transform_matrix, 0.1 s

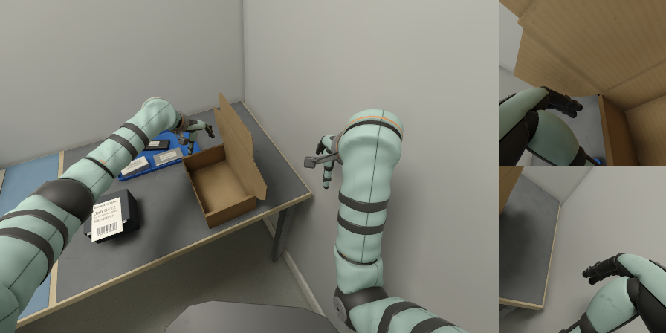R 447 -136 246, 0 0 -100, 100 0 0, 81, tips 13 -10 103, 18 89 104, 3 90 105. L 630 209 115, 0 0 -100, -83 56 0, 81, tips 13 11 103, 17 -89 104, 3 -90 105. Base. Camera 102 6 656, 63 5 -78, 7 -100 0
right matrix: 0.000 1.000 -0.003 0.447 1.000 0.000 -0.001 -0.136 -0.001 -0.003 -1.000 0.246; gripper: 0.081; thumb: 0.013 -0.010 0.103; index: 0.018 0.089 0.104; middle: 0.003 0.090 0.105
left matrix: -0.560 -0.829 0.002 0.630 -0.829 0.560 -0.001 0.209 -0.001 -0.002 -1.000 0.115; gripper: 0.081; thumb: 0.013 0.011 0.103; index: 0.017 -0.089 0.104; middle: 0.003 -0.090 0.105
base: 0.000 0.000 0.000

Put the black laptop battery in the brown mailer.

right matrix: 0.000 1.000 -0.001 0.445 1.000 0.000 0.002 -0.140 0.002 -0.001 -1.000 0.246
left matrix: -0.560 -0.828 0.003 0.628 -0.828 0.560 0.002 0.206 -0.004 -0.001 -1.000 0.116; thumb: 0.013 0.010 0.103; index: 0.018 -0.089 0.104
base: 0.009 0.016 0.002
